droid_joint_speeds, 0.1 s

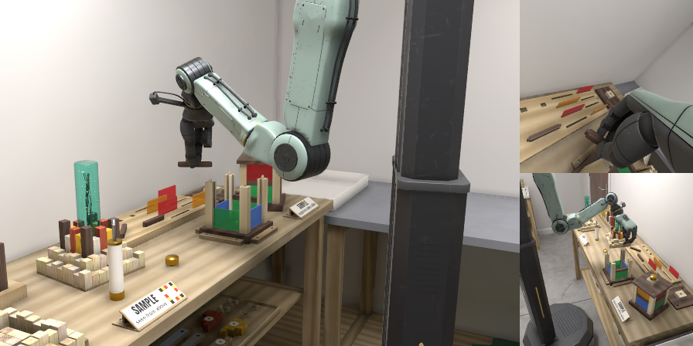R joints 29 2 120 -28 -94 41, 446 -297 185, 2 -2 -100, 20 -98 3, 8, tips 20 42 149, 30 69 150, 8 69 149, -13 51 68. Torso joints 834. Base. Camera -4 1083 467, 19 -96 -21, -98 -19 1

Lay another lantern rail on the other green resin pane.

[0.02, -0.11, 0.29, -0.32, -0.44, 0.39, 1.00, 0.000, 0.000, 0.000, 0.000, 0.000, 0.000, 0.000, 0.000, 0.000, 0.000, 0.000, 0.000, 0.000, 0.000, 0.000, 0.00]
